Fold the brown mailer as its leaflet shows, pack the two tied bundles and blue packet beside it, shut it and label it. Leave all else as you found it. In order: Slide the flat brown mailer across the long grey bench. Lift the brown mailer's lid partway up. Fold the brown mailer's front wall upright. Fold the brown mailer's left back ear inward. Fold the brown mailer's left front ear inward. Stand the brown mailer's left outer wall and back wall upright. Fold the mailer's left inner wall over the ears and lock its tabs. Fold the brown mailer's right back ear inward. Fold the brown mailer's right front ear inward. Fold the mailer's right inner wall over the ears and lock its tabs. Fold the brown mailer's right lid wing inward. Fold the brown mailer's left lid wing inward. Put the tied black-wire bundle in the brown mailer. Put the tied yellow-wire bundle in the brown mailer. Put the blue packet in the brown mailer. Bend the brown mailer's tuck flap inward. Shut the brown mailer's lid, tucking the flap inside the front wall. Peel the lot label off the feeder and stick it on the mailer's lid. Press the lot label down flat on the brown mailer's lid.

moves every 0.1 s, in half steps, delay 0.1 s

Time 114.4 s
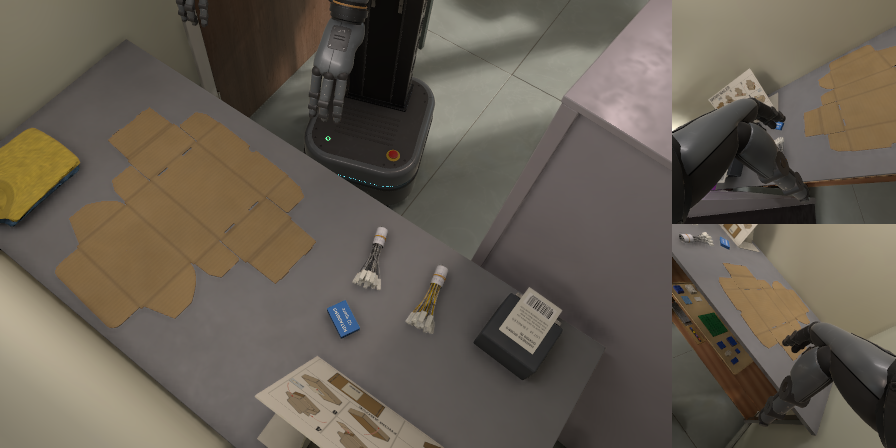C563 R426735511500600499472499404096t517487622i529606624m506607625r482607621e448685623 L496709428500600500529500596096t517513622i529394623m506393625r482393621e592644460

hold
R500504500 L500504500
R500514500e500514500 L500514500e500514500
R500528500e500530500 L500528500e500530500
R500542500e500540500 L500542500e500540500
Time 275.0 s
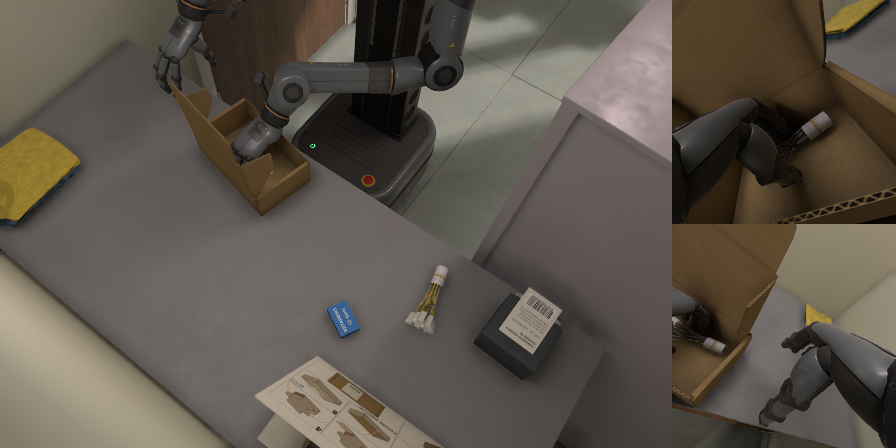C563 R419749469507599493429500429096t517487622i529602625m506607625r482607621e432738573 L449779431484599493565516574057t515494624i527420625m506420625r484420621e558746476

L502458499t502503500i501491500m500488499r499491500e502496489
L505416504m500489499e500494483
L516396515t500502500m500493499
L530406525m500499500
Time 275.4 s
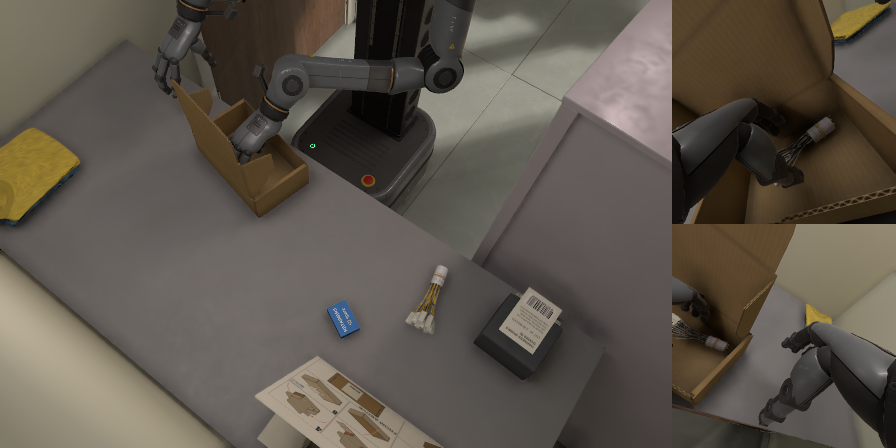C563 R418749469507599493429500429096t517487622i529602625m506607625r482607621e432738573 L449771431484599493565516574068t517495624i527412625m506410625r484412621e559746474

L546426523m500502500
L565452517m500503501
L585478512m500503500
L598496506502498499500
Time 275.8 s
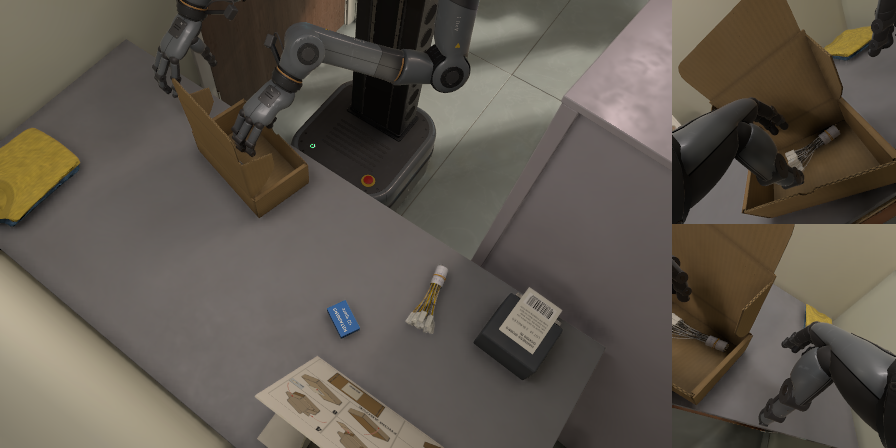C563 R418749469508599493429500429096t517487622i529602625m506607625r482607621e432738573 L461754436484598492565516574069t517496624i527412625m506410625r484411621e568746477

L595504495502494499500
L581502483502488499500e566490523
L564502469502476499500e538494519
L551500458503466500500e512502516
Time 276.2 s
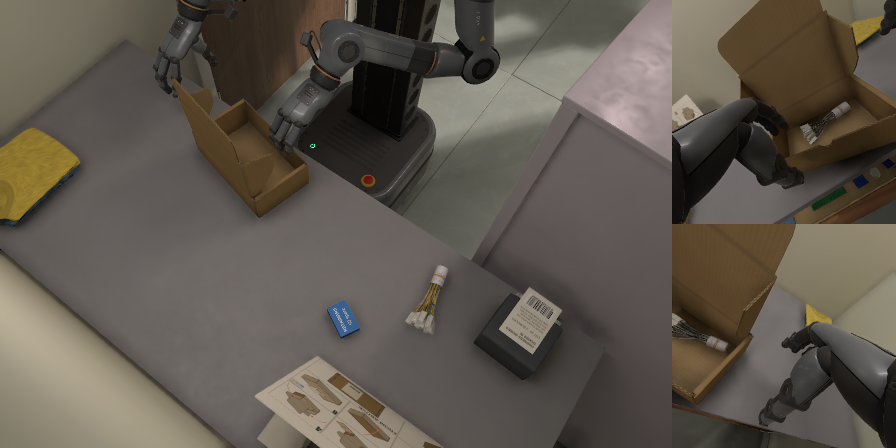C563 R419749469507599493429500429096t517487622i529602625m506607625r482607621e432738573 L480754434484598492560516579068t517496624i527412625m506411624r484411621e582745482

L546500452504464499500
L547498449504464499500
L546498447503462500500
L543498447503462500500
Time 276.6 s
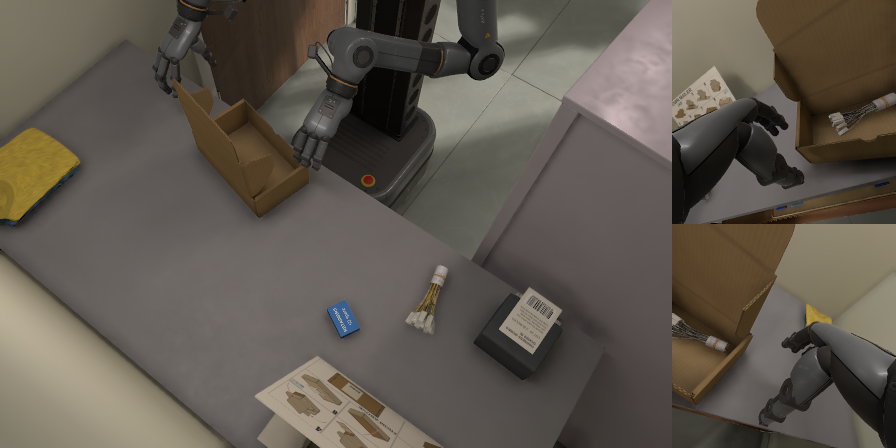C563 R419749469507599493429500429096t517487622i529602625m506607625r482607621e432738573 L489754425486599492540513591068t517496624i527412625m506411624r484411621e581746484

L543498447503464500500
L543500447503464500500
L544502448503464500500
L546502447503462500500
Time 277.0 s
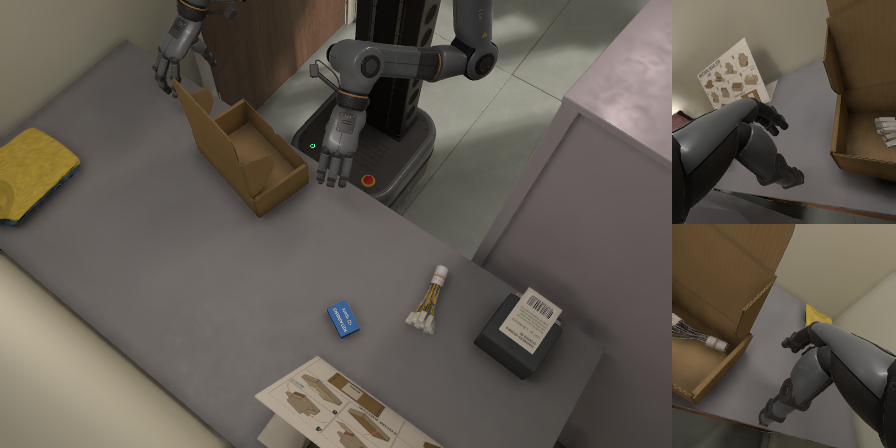C563 R419749469507599493429500429096t517487622i529602625m506607625r482607621e432738573 L499754413488599491513511599068t517496624i527412625m506411624r484411621e578747485

L546502444502462499500e482498481
L545504440502464499500e482496476
L549508435503464500500e482496476
L552512432504462502500e480496475
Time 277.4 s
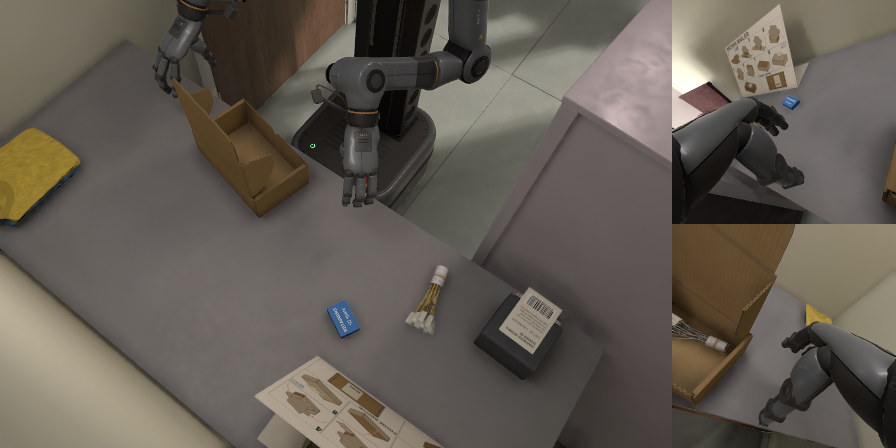C563 R419749469507599493429500429096t517487622i529602625m506607625r482607621e432738573 L509754401491599490486509599068t517496624i527412625m506411624r484411621e574747482

L551514431503464500500
L551516431503464500500
L553516430503464500500
L553516430503464500500
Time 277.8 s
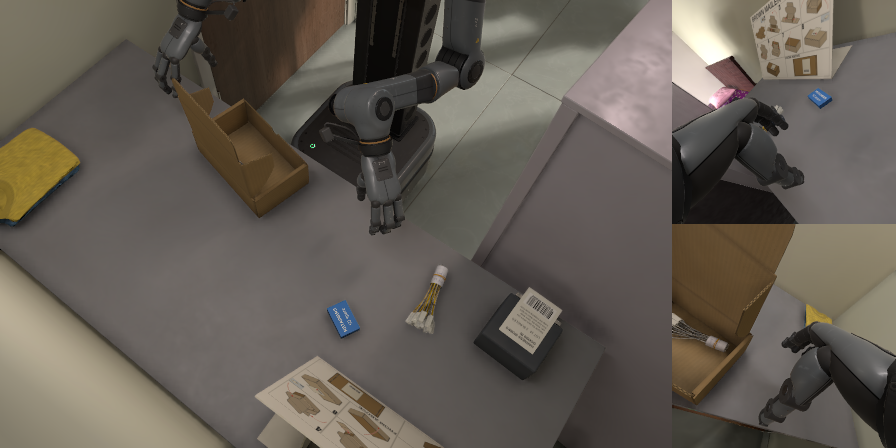C563 R419749469507599493429500429096t517487622i529602625m506607625r482607621e432738573 L520757386492599491459505591068t517496624i527412625m506411624r484411621e569745476

L552514428503464500500
L550514429503462500500e479480451
L551516431502462499500e482476449
L551516431502464499500
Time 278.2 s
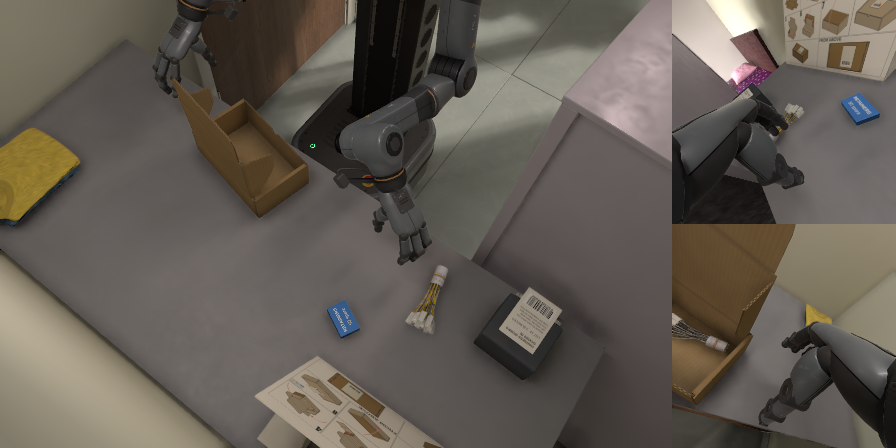C563 R419749469507599493429500429096t517487622i529603625m506607625r482607621e432738573 L531761371494599492436503577068t517496624i527412625m506411624r484411621e564742467

L551516431503464500500
L551514431503464500500
L551516431503464500500
L544512441503470500500
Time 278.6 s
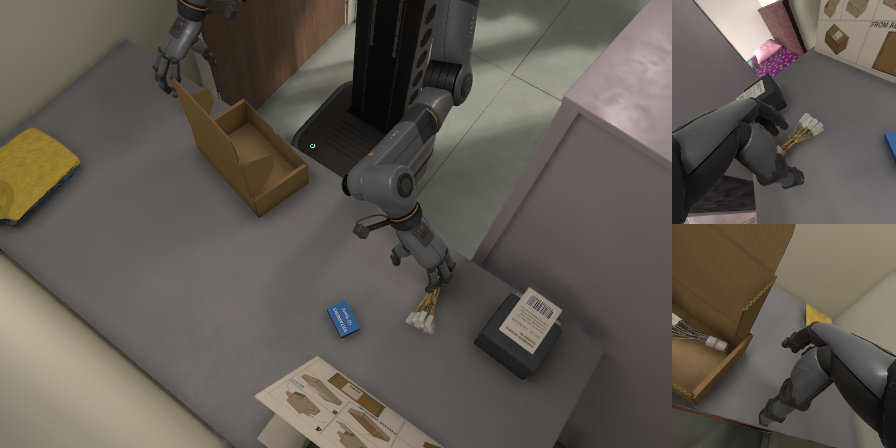C563 R419749469507599493429500429096t517487622i529603625m506607625r482607621e432738573 L542765356496600493418501557068t517496624i527412625m506411624r484411621e559735455

L524506468500482500500
hold
hold
hold
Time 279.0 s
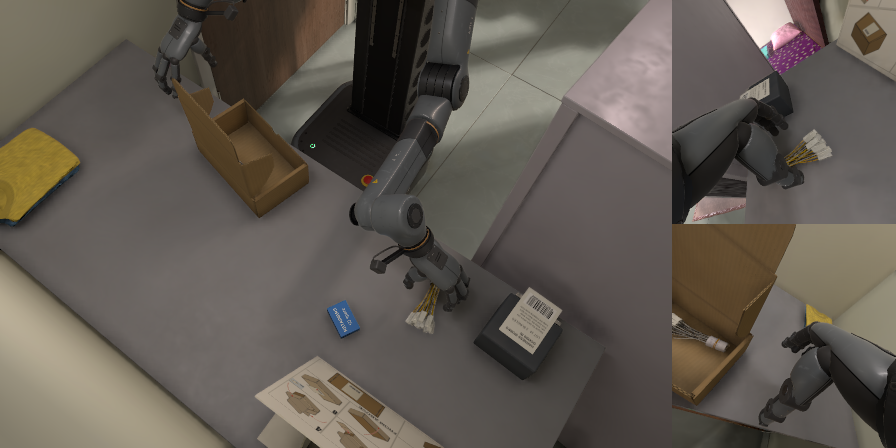C563 R419749469507599493429500429096t517487622i529603625m506607625r482607621e432738573 L548766348497600494410500544068t517496624i527412625m506411624r484411621e556729448

hold
hold
hold
hold
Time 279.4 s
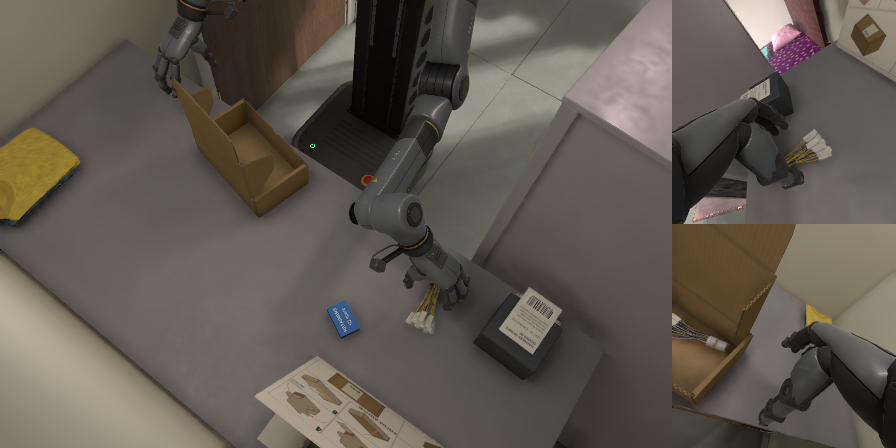C563 R419749469507599493429500429096t517487622i529603624m506607625r482607621e432738573 L548766348497600493410500544068t517496624i527412625m506411624r484411621e556729448

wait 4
L510538497
L518574494
L516580495
L505558496
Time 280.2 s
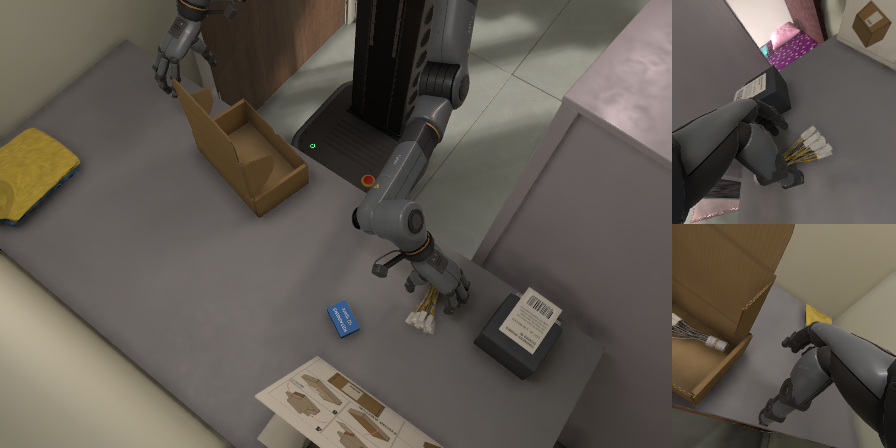C563 R419749469507599493429500429096t517487622i529603624m506607625r482607621e432738573 L550774348497600494410500544068t517496624i527412625m506411624r484411621e556730448

L500532500
L498510501
hold
hold
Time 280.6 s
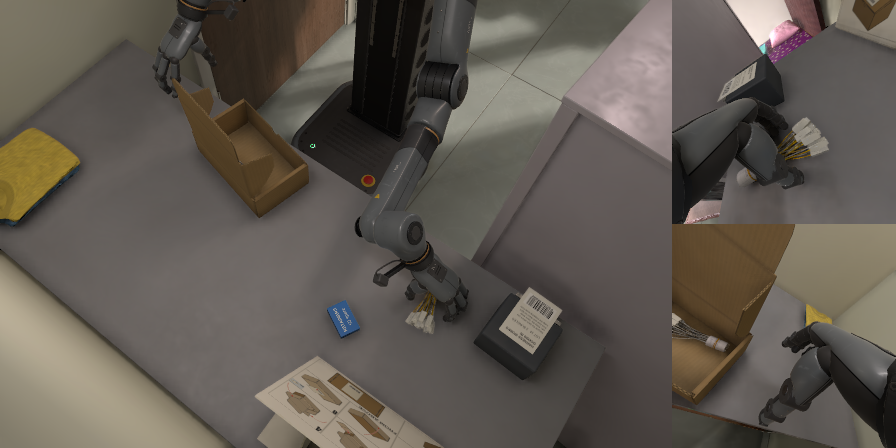C563 R419749469507599493429500429096t517487622i529603624m506607625r482607621e432738573 L551782347498600493410501544068t517496624i527412625m506410624r484411621e555730448

Lt500501500i500499500m500501501r500501500
L500500500t500496500i500504500m500505501r500505500
L500496500
Lm500505500r500505500
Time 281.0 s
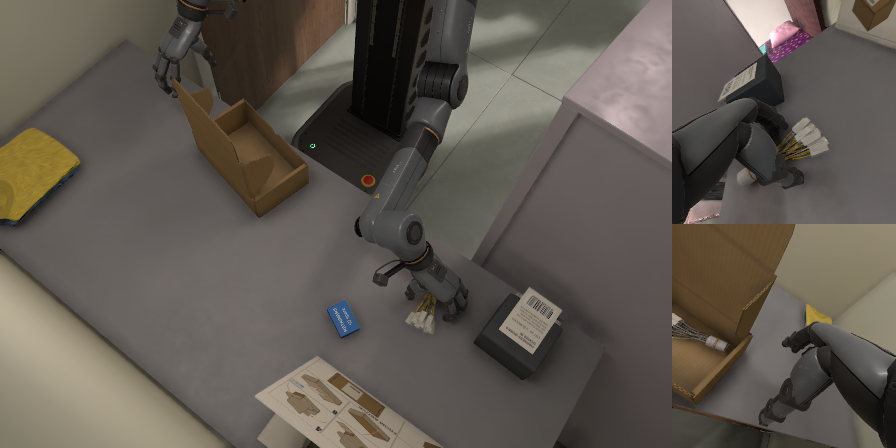C563 R419749469507599493429500429096t517487622i529604624m506607625r482607621e432738573 L551781347498600493410501544063t517493624i527414625m506414625r484415621e555730448

Lt500496500i500504500m500505500r500505500
Li500504500m500505500r500505500
Lt500496500i500504500m500505500r500505500
Lt500496500i500504500m500505500r500505500
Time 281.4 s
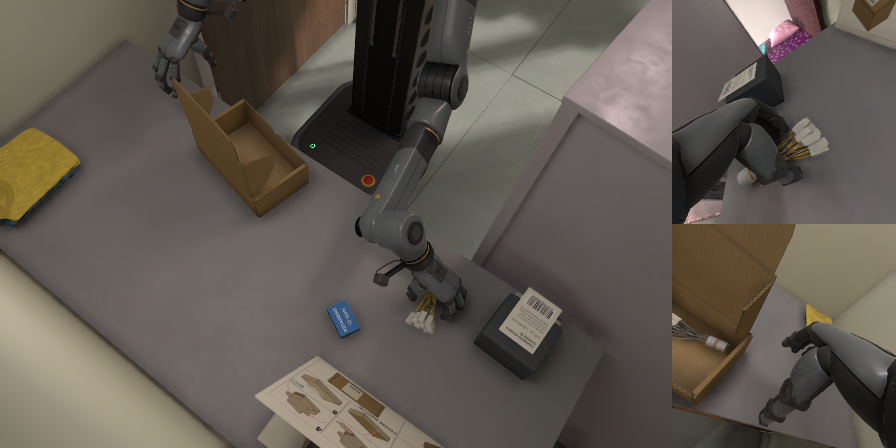C563 R419749469507599493429500429096t517487622i529604624m506607625r482607621e432738573 L551781347497600493410500544055t517490624i527418625m506419625r484420621e555730448

Lt500496500i500505500m500505500r500505500
Lt500496500i500505500m500505500r500505500
Lt499496500i499506500m500505500r500505500
Lt499496500i499506500m500505500r500505500
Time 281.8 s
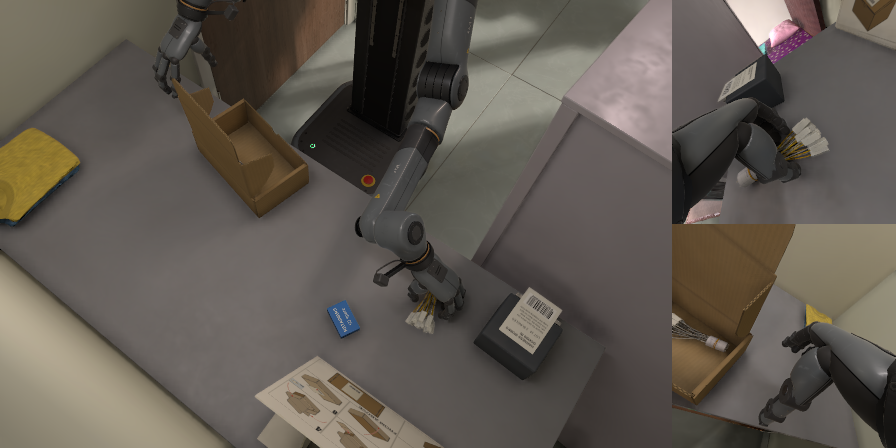C563 R419749469507599493429500429096t517487622i529604624m506607625r482607621e432738573 L551781347497600493410500544043t517485624i526425625m506426625r485426621e555730448

Lt500495500i499506500m500505500r500505500
Lt500495500i499506500m500505500r500505500
Lt500500499i500501500m500505500r500505500
Lm500505500r500505500
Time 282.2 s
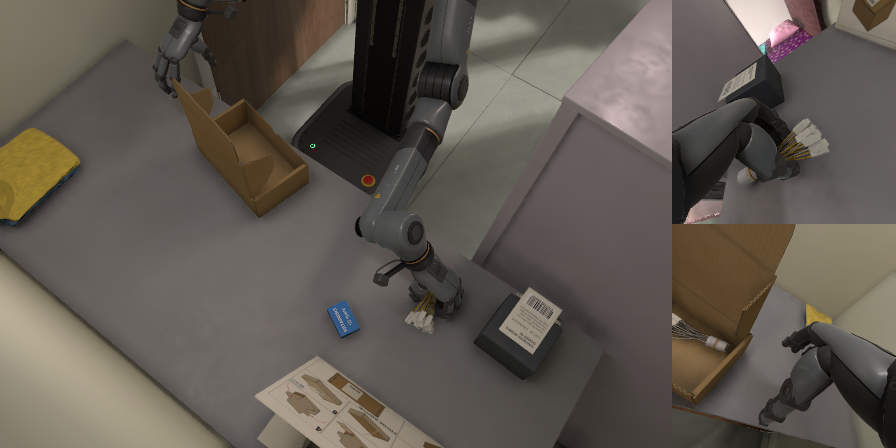C563 R419749469507599493429500429096t517487622i529604624m506607625r482607621e432738573 L551781347497600493410500544037t516483624i526428625m506431625r486432621e555730448

Lm500505500r500505500
Lt501493500i500506499m500501500
Lt502481497i499512497m500503498
Lt502471494i499516496m500506497r500501500
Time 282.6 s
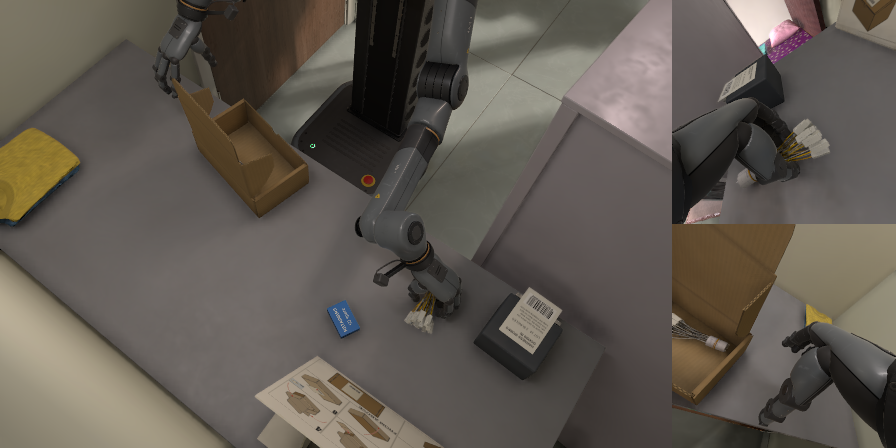C563 R419749469507599493429500429096t517487622i529604624m506607625r482607621e432738573 L551781347497600493410500544036t516484623i526430625m506434625r486437621e555730448

Lt503469492i499518495m500508497
Li498519495m500509497r500502500
L498486501500502500500t504470492m500510497r500504499
L498448504500512500500r500505498
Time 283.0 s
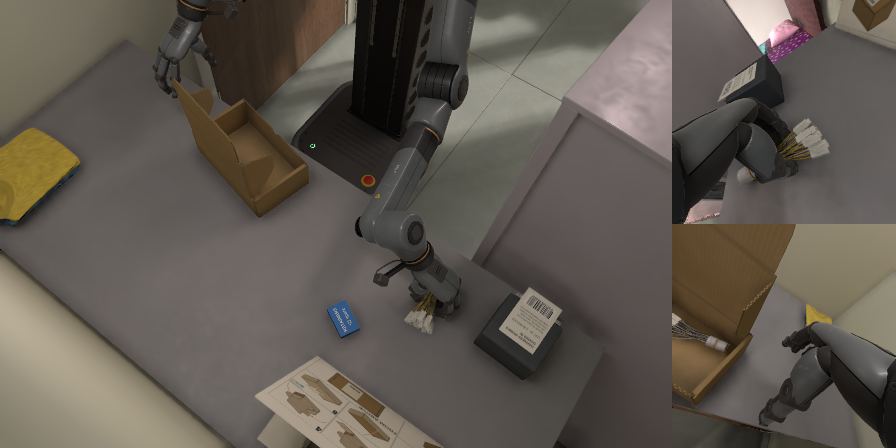C563 R419749469507599493429500429096t517487622i529604624m506607625r482607621e432738573 L551781347497600493410500544033t515481623i526430625m506434625r486437621e555730448

L494420509503522500500
L483424525503530500500e530516518
L469446539503532500500e530522528
L459466552504534499500r500502500
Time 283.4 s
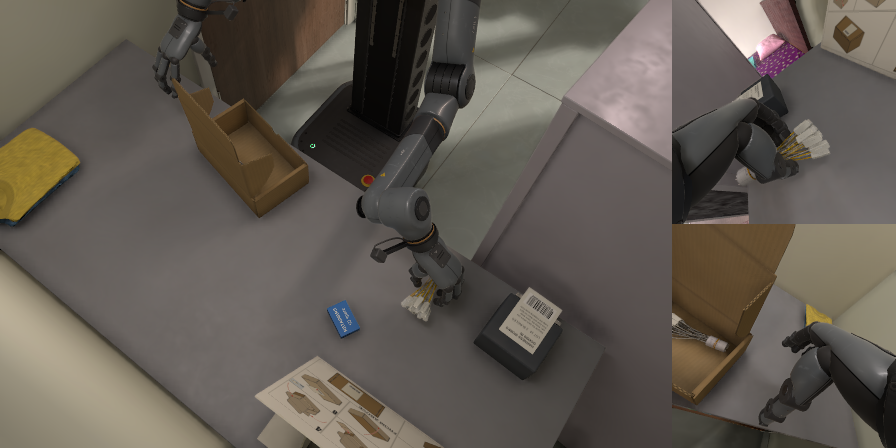C563 R419749469507599493429500429096t517487622i529604624m506607625r482607621e432738573 L548767351496600495419500559033t516482624i526431625m506434625r486439620e560732451

L451476558504538499500
L449482562503538500500
L450482564503536500500
L450482564506536501500t505469491r500504499
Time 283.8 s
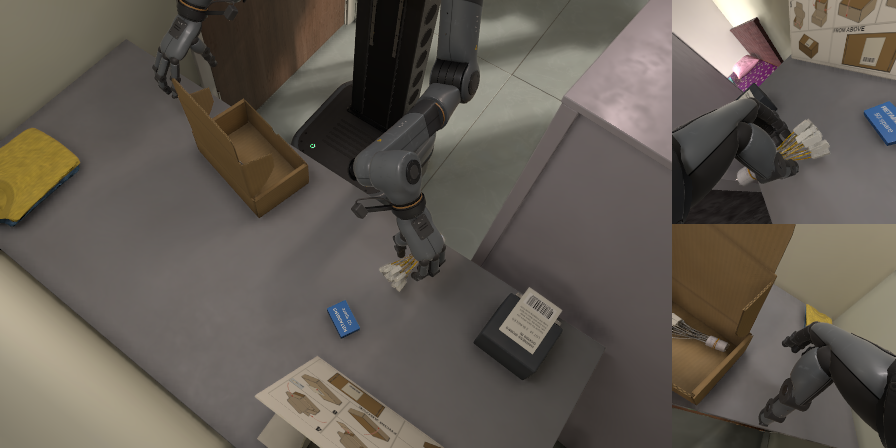C563 R419749469507599493429500429096t517487622i529604624m506607625r482607621e432738573 L538761364495600498438499579033t515482624i526431625m506434625r486438621e564738460

L447480563506538501500
L447480563504538499500
L449482562503536500500e513512525
L449482562504536502500e512510521
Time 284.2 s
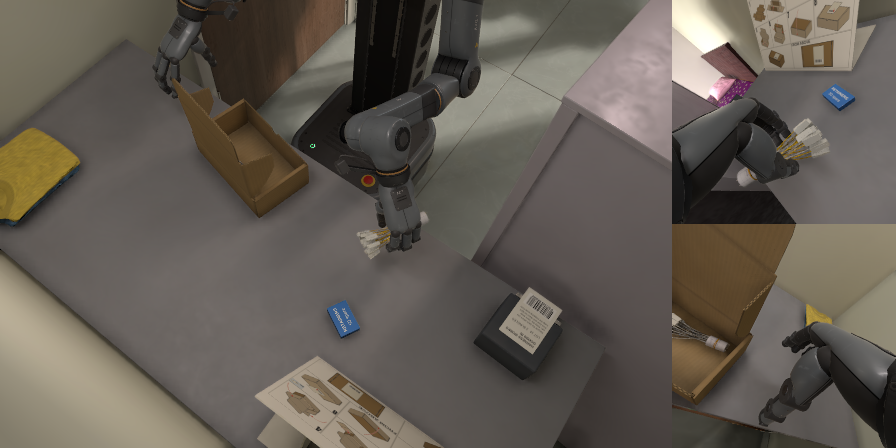C563 R419749469507599493429500429096t517487622i529604624m506607625r482607621e432738573 L526757378496600502462496593033t517481623i526430625m506434625r486439621e566742467

L449480562506536501500e508508519
L449480562504538499500
L449482562504538499500
L448480565504536502500
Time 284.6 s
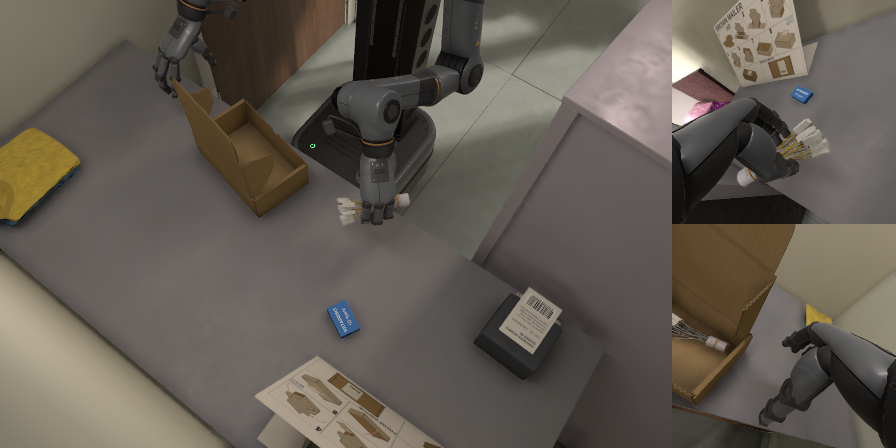C563 R419749469507599493429500429096t517487622i529604624m506607625r482607621e432738573 L514753393497600506492494599033t517481624i526430625m506434625r486439621e569744472

L454482556504532502500
L475490530503518500500
L491498509
hold
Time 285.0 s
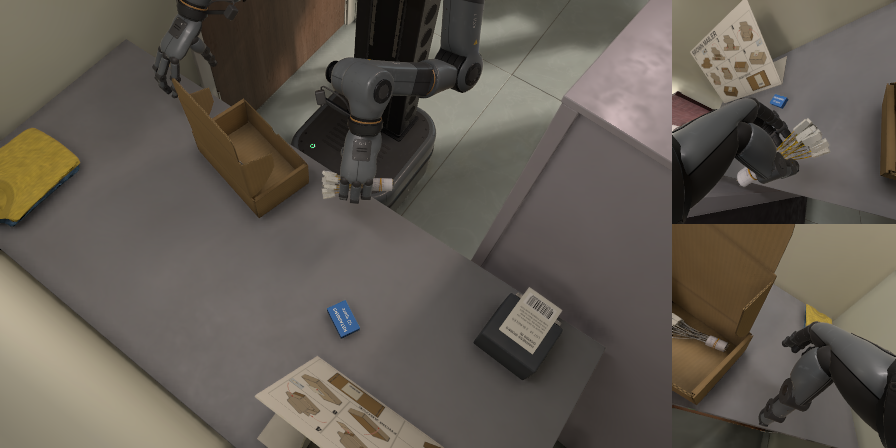C563 R419749469507599493429500429096t517487622i529604624m506607625r482607621e432738573 L508750400498600508507492599033t517481624i526430625m506434625r486439621e568745474

hold
hold
hold
L480500524500516500500
L460502547503532500500
